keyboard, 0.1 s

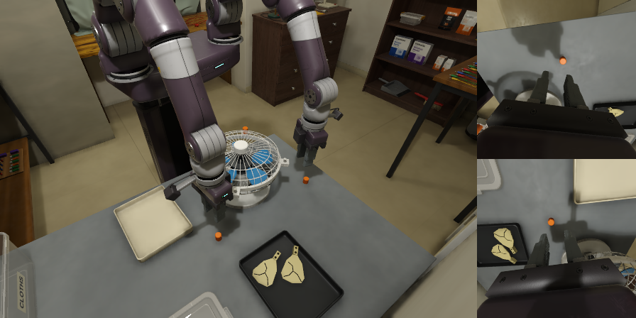R -70 523 378, -1 100 2, -68 -2 73, 32. L 195 530 578, -1 100 2, 29 2 -96, 32. Base. Camera 632, -1 68 74, 100 2 0

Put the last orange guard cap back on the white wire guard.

R> d1 f16 s3 q4 L> d4 f15 s2 e4
